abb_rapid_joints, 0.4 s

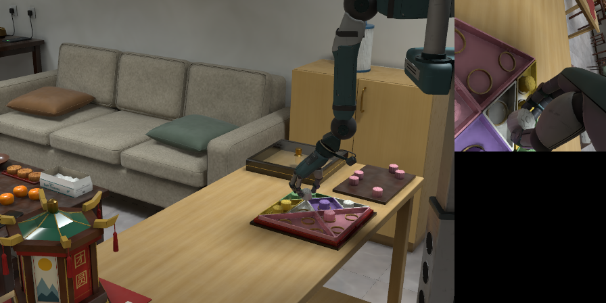R joints -81 81 101 -35 -34, 134 455 83, 33 -4 -94, -31 94 -14, 26, tips 16 26 124, 21 67 126, 4 67 126. Torso joints 917. Base. Camera -1663 601 834, 94 5 -33, 6 -100 1
MoveAbsJ [-81.5,81.1,101.1,-35.1,-33.6], vmax, fine, tool0;
g_MoveTo 25.6;
Set_thumb [16.1,26.0,124.4];
Set_index [21.3,66.7,125.5];
Set_middle [4.2,66.6,125.7];
Set_torso [917.0];
Set_base [0.0,0.0,0.0];

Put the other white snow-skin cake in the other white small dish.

MoveAbsJ [-83.2,83.4,98.6,-35.0,-33.5], vmax, fine, tool0;
g_MoveTo 24.4;
Set_thumb [16.3,27.0,124.2];
Set_index [21.3,66.3,125.4];
Set_middle [4.1,67.0,125.6];
